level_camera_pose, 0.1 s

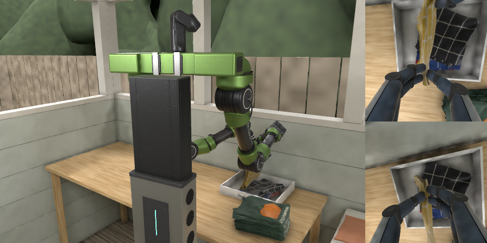R 458 675 1699, -1 98 20, 72 14 -68, 0, tips 0 -9 145, 12 9 146, -12 8 146. L 365 668 1601, -2 98 20, 72 15 -68, 0, tips 0 7 145, 12 -9 147, -12 -12 146. Base. Camera 1659, -1 25 97, 100 2 0
R615669675499598520572514432000t500500500i500500500m500500500 L591667650498598520572515432000t500500500i500500500m500500500 B500500500

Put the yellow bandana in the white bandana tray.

R618671671497598522572517432000t500507497i500494498m500495498 L595669646497597522572518433000t500491496i500509496m500507497
